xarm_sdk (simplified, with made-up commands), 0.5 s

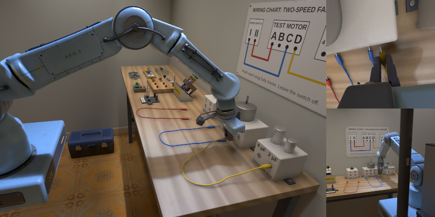R 762 0 49, 26 1 -97, 0 -100 -1, 11. Camera 365 -526 439, 25 87 -43, 97 -26 3
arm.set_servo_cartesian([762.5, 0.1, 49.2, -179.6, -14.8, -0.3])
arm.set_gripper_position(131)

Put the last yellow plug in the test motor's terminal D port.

arm.set_servo_cartesian([767.5, 0.0, 49.4, -179.9, -14.3, -0.3])
arm.set_gripper_position(3)
